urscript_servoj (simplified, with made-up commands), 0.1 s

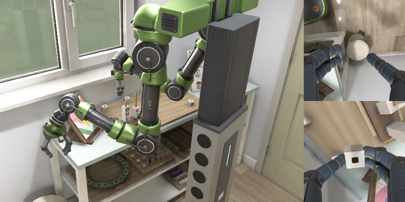R joints -15 17 96 -31 -87 -132, 596 -138 195, 0 0 -100, -78 62 0, 26, tips 0 -21 144, 12 22 146, -12 22 146. L joints 31 -5 124 -23 -85 -149, 386 451 200, 0 0 -100, 39 92 0, 43, tips 0 31 145, 12 -30 146, -12 -30 146. Torso joints 686. Base. Camera -581 1053 1075, 54 -68 -49, -78 -63 3
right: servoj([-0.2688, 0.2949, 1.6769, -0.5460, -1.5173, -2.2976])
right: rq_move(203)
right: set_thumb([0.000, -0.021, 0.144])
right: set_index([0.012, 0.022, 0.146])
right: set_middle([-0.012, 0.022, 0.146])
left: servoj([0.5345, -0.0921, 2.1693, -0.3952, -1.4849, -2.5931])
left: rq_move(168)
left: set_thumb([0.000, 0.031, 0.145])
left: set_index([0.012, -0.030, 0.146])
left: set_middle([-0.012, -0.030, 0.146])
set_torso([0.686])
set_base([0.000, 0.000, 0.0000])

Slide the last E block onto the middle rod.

right: servoj([-0.2510, 0.2282, 1.9215, -0.4507, -1.6000, -2.5364])
right: rq_move(234)
right: set_thumb([0.000, -0.003, 0.138])
right: set_index([0.012, 0.006, 0.140])
right: set_middle([-0.012, 0.005, 0.140])
left: servoj([0.5346, -0.0926, 2.1701, -0.3953, -1.4846, -2.5932])
left: rq_move(167)
left: set_thumb([0.000, 0.031, 0.146])
left: set_index([0.012, -0.029, 0.147])
left: set_middle([-0.012, -0.029, 0.147])
set_base([0.000, 0.000, 0.0001])
